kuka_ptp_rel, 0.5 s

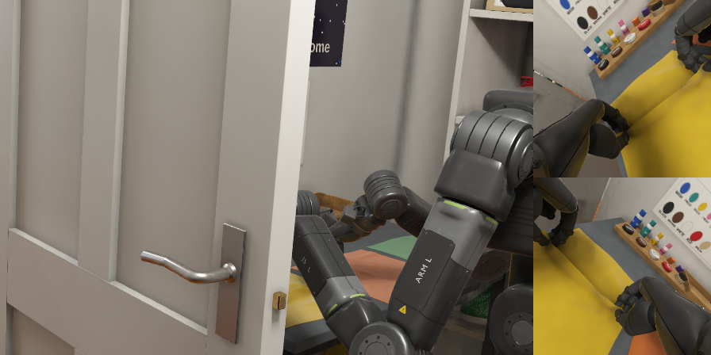R joints 31 7 -58 112 -2 -101 56, 395 25 14, 0 0 -100, 100 4 0, 0, tips 17 45 121, 24 58 125, 5 55 123, -10 43 56, -22 42 51. L joints 9 22 -8 122 23 -86 6, 424 219 15, 0 0 -100, -97 24 0, 0, tips 16 -43 122, 23 -56 124, 5 -56 124, -10 -43 56, -22 -42 51. Torso joints 300. Base. Camera -416 1380 537, 57 -80 -20, -80 -59 8

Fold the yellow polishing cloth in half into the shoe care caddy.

R: PTP_REL {A1 0.21, A2 -0.08, A3 0.13, A4 0.39, A5 -0.13, A6 -0.38, A7 -0.01}
R: GRIP(0.1)
R: SET_thumb({thumb_x -0.4, thumb_y 3.2, thumb_z -0.7})
R: SET_index({index_x 0.0, index_y -2.8, index_z -0.5})
R: SET_middle({middle_x 0.0, middle_y -1.6, middle_z -0.4})
L: PTP_REL {A1 0.55, A2 0.02, A3 0.01, A4 0.12, A5 0.18, A6 -0.62, A7 0.12}
L: SET_middle({middle_x 0.2, middle_y 1.3, middle_z -0.8})
